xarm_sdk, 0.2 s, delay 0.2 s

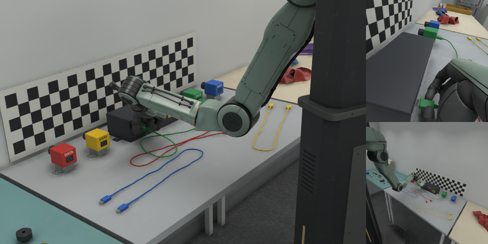R 622 247 39, 38 16 -91, 32 -95 -3, 2, tips 18 41 128, 25 71 131, 8 54 76, -14 51 68. Base. Camera -908 787 744, 84 -38 -39, -43 -90 -3
arm.set_servo_cartesian([622.2, 246.9, 39.0, -178.3, -24.3, 17.8])
arm.set_gripper_position(17)
arm.move_thumb(18.3, 40.8, 127.7)
arm.move_index(24.8, 70.8, 131.4)
arm.move_middle(8.1, 53.6, 76.2)
arm.move_ring(-13.5, 51.4, 67.6)
base.move(0.0, 0.0, 0.0)

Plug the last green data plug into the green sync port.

arm.set_servo_cartesian([632.9, 253.2, 38.7, -178.4, -24.5, 16.8])
arm.set_gripper_position(0)
arm.move_thumb(25.8, 66.2, 112.9)
arm.move_index(29.5, 45.0, 113.5)
arm.move_middle(8.1, 54.1, 75.6)
arm.move_ring(-13.6, 51.4, 67.7)
